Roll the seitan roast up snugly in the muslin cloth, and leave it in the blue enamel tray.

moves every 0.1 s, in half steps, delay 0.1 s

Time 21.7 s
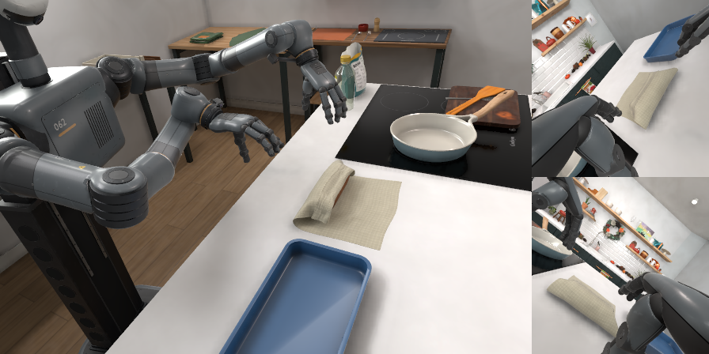C534 R484614442545586476576449460095t517491623i529602625m506603624r482603621e425591374 L525610483500600500441500581096t517513622i529394624m506393625r482393621e439590542

hold
hold
hold
hold
B504500500
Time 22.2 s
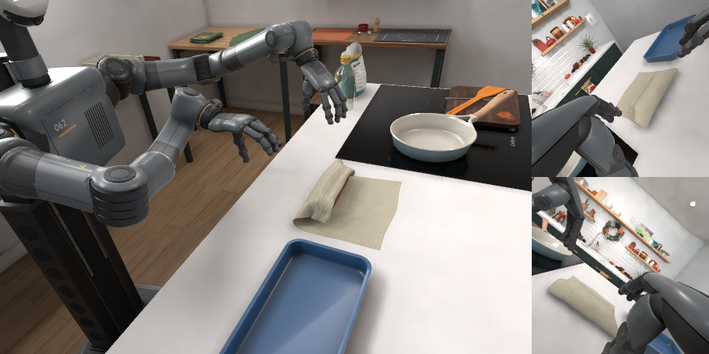C534 R483614442544586476576450460095t517491623i529602625m506603624r482603621e426590374 L525610482500600500441500581096t517513622i529394624m506393625r482393621e439590542

B514500500
B528500501
B542500506
B551501510
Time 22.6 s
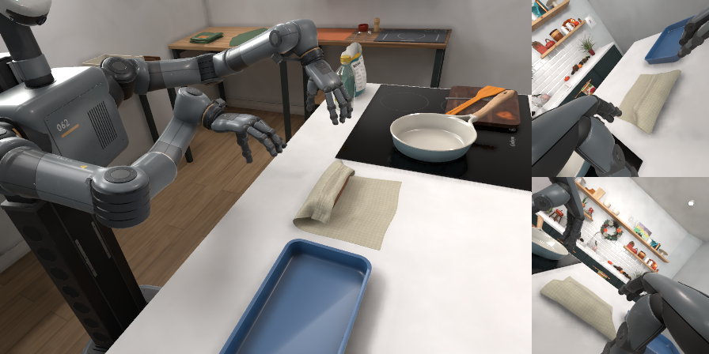C534 R490613438545586475575449458095t517491623i529602625m506603624r482603621e435590370 L533609477501600500442500582096t517513622i529394624m506393625r482393621e451590538

B555502510
B553502508
B547502505
B536502503
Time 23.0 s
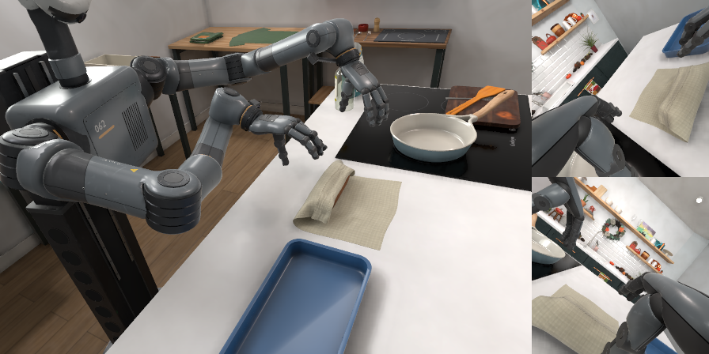C534 R515614434544586476576450459095t517491623i529602625m506603624r482603621e458590366 L557610474500600500441500581096t517513622i529394624m506393625r482393621e472590534

B523502503
hold
hold
hold
